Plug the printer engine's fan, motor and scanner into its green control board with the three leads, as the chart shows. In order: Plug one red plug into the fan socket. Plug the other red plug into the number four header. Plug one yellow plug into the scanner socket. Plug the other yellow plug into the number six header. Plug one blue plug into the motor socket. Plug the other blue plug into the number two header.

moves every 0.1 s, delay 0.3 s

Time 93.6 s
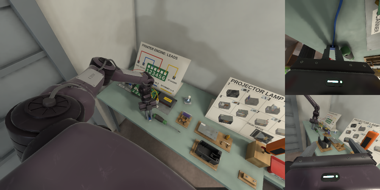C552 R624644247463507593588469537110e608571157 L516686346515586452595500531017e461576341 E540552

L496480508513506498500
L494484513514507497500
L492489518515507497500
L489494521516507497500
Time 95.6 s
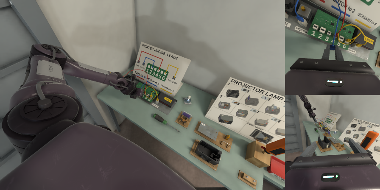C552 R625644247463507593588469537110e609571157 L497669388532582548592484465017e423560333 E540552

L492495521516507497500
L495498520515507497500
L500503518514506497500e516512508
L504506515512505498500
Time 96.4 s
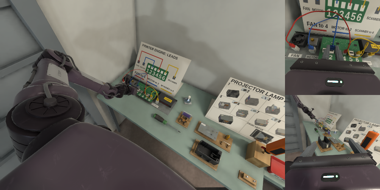C552 R625644247463507593588469537110e609571157 L495668405548554569582498443017e428566334 E540552

hold
hold
hold
L499502499
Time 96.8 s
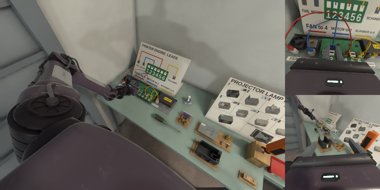C552 R625644247463507593588469537110e609571157 L495669405549552570582500443017e429568335 E540552

L499505499
L500509499
L500510499501501500500
L499510499
L499508499
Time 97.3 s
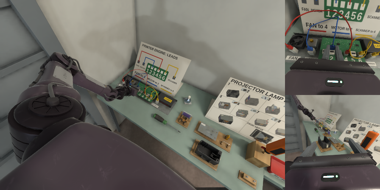C552 R625644247463507593588469537110e609571157 L495672405549552570582499443017e430569335 E540552

L499507499
L499508499
L499510499
L499513499
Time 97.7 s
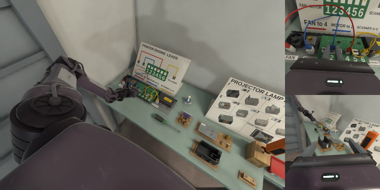C552 R625644248463507593588469537110e609571157 L495675405550551570582500442017e433572335 E540552

L499513499
L499511499
hold
hold
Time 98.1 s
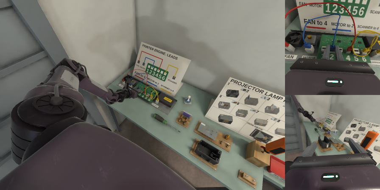C552 R625644248463507593588469537110e609571158 L495677406550550571582500442017e434575336 E540552

hold
L499505499
L499501499497500502510
L499500499498500501507
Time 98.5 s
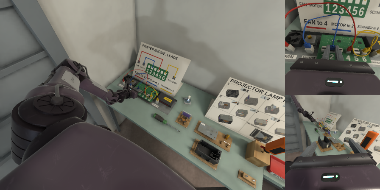C552 R625644248463507593588469537110e609571158 L495677407550549571582500443017e435575336 E540552

hold
hold
hold
hold
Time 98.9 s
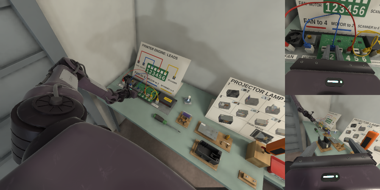C552 R625644248463507593588469537110e609571157 L495676405549551570582500443017e433573335 E540552

hold
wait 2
L498497497
L495495493
L491490488499500501500
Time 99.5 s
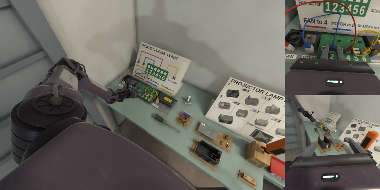C552 R625644247463507593588469537110e609571157 L495677405549552570582500443024e433573335 E540552

L487484483497500502526
L484477479495500503500
L482474477493500505500
L483472477492500506500
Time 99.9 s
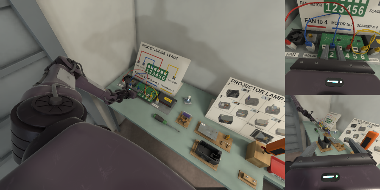C552 R625644247463507593588469537110e609571157 L492674401549553569582500443024e427568333 E540552

L486473478492501506500
L490480484493501504500
L493488490495500503500
L496494495
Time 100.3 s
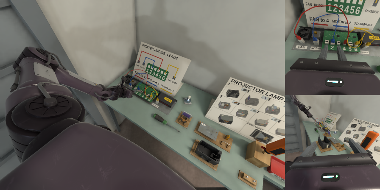C552 R625644247463507593588469537110e609571157 L485662392544564563582500443045e413556325 E540552

hold
hold
hold
hold
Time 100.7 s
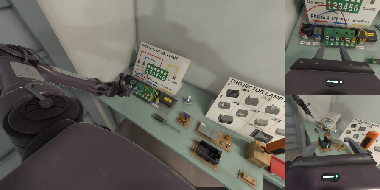C552 R625644248463507593588469537110e609571157 L483658388542569559582500443050e409553322 E540552

hold
hold
hold
hold
